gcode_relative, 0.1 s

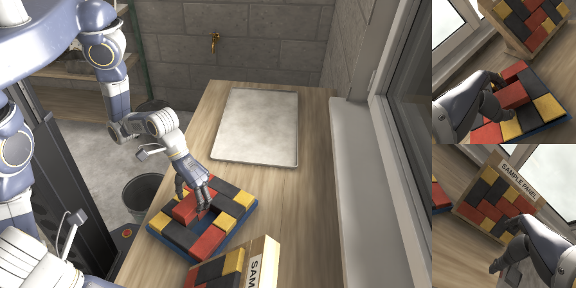R 340 -357 175, 0 0 -100, 100 0 0, 96, tips 15 -12 123, 21 106 124, 4 106 125, -13 107 122, -28 104 102. L 356 -13 86, -7 -15 -99, -91 41 0, 58, tips 15 -11 124, 24 -83 125, 7 -84 125, -10 -41 61, -22 -40 54. Base. Camera 572 -522 775, -19 73 -66, 98 21 -4

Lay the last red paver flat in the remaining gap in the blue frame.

T2 G91 G1 X-0.2 Y-0.1 Z1.1 A1.4 B-0.2 C0.0 S57.9
T2 M100 (ring) 0.1 2.5 4.1
T2 M100 (little) -1.0 -0.9 0.0
